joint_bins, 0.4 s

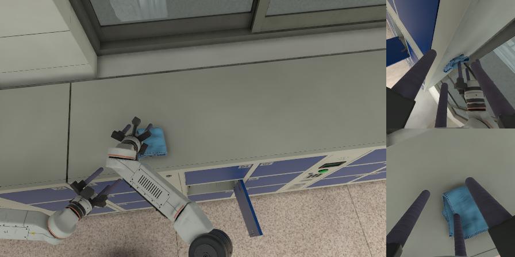R joints 123 40 66 100 -83 -76 51, 755 -169 1059, 67 -4 -74, 41 -81 42, 84. L joints 131 27 64 130 -115 -63 88, 562 -73 1045, 76 -40 -52, 63 65 42, 81. Torso joints 654. Camera 343 -408 2153, 37 3 -93, 6 -100 0

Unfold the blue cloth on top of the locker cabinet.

127 130 125 131 124 130 128 139 128 128 128 128 128 128 128 178 128
